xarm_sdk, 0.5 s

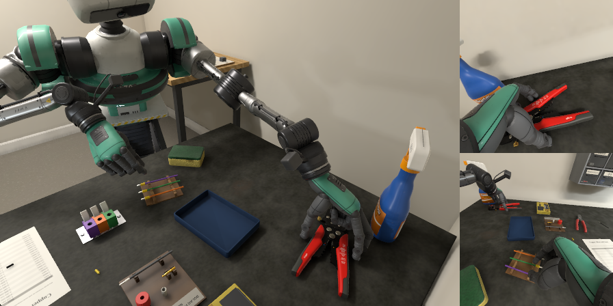R 483 -30 71, 1 50 -87, 100 -3 0, 6, tips 15 32 124, 16 62 126, 6 43 74, -10 40 66, -21 39 60. L 825 268 16, 21 -22 -95, -81 -59 -5, 85, tips 15 4 124, 24 -97 126, 7 -96 125, -10 -40 66, -22 -39 60. Base. Camera 1059 -68 457, -76 36 -54, 43 90 0
right.set_servo_cartesian([483.5, -29.7, 70.5, -179.9, -30.0, 88.3])
right.set_gripper_position(53)
right.move_thumb(15.2, 31.6, 124.1)
right.move_index(15.7, 61.7, 125.6)
right.move_middle(5.9, 43.4, 74.2)
right.move_ring(-9.9, 40.2, 66.3)
right.move_little(-21.3, 38.9, 59.8)
left.set_servo_cartesian([824.6, 268.3, 16.0, -177.3, -17.7, -54.7])
left.set_gripper_position(751)
left.move_thumb(15.1, 3.6, 124.4)
left.move_index(23.8, -96.6, 125.6)
left.move_middle(6.6, -95.9, 125.4)
left.move_ring(-9.8, -40.2, 66.0)
left.move_little(-21.5, -39.0, 59.9)
base.move(0.0, 0.0, 0.0)

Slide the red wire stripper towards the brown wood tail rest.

right.set_servo_cartesian([483.6, -29.7, 70.1, -179.9, -30.0, 88.3])
right.move_thumb(15.2, 32.2, 123.9)
right.move_index(15.9, 61.8, 125.0)
right.move_middle(5.8, 43.3, 74.9)
right.move_ring(-10.2, 40.2, 66.6)
right.move_little(-21.0, 39.0, 59.9)
left.set_servo_cartesian([823.9, 268.7, 12.5, -177.3, -17.6, -54.7])
left.set_gripper_position(655)
left.move_thumb(14.6, -2.0, 124.5)
left.move_index(23.7, -91.5, 125.7)
left.move_middle(6.6, -89.8, 125.3)
left.move_ring(-10.0, -40.0, 65.6)
left.move_little(-21.0, -39.5, 59.7)
base.move(0.1, -0.1, 0.0)
